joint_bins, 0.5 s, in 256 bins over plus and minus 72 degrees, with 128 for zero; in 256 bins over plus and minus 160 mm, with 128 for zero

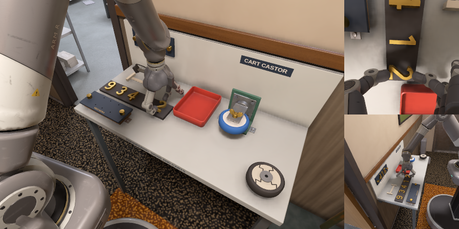R joints 14 33 13 113 -22 41 8, 558 -31 36, 0 0 -100, 98 -22 0, 46, tips 0 -36 160, 30 115 165, 0 33 161, -30 109 170. Torso joints 779. Base. Camera 26 -304 597, 64 27 -72, 35 -93 -4

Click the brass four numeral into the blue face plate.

115 119 130 134 129 131 141 52 128 129 127 128 122 132 128 126 127 128 124 131 128 128 128 128
